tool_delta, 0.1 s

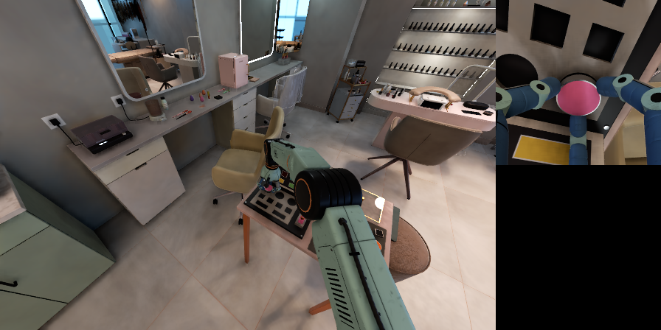R 105 657 530, -1 100 0, -67 -1 75, 38, tips 0 -28 146, 24 14 146, -23 13 146. Base. Camera 689, 0 69 73, 100 0 0

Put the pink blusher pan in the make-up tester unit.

R500500501500500500485t500509497i488493495m512494496
